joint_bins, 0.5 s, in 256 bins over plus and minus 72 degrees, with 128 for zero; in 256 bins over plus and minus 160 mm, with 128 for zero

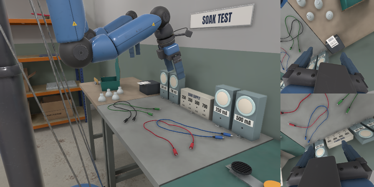R joints -5 -2 117 1 -92 -162, 493 -177 246, 39 5 -92, 21 97 14, 94. L joints 13 21 96 2 -112 120, 551 319 276, 9 0 -100, 73 68 6, 94. Torso joints 830. Base. Camera 11 -802 392, 43 85 -29, 89 -46 -2

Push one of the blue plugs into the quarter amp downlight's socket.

130 130 123 124 130 160 94 128 128 128 128 128 128 255 128 128 128 128
